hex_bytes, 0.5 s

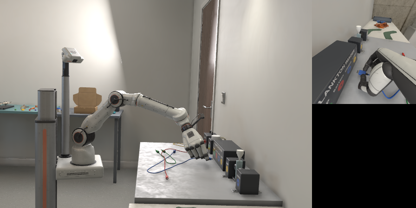R 298 474 1683, 50 87 1, -1 2 -100, 4, tips 24 48 155, 25 83 157, 9 64 89, -14 61 79, -31 60 72. Base. Camera 507, 0 11 99, 100 -3 0

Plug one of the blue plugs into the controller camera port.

8FF7D28A38118D4856FFF800800800800800800800800800800800800800800800800800800
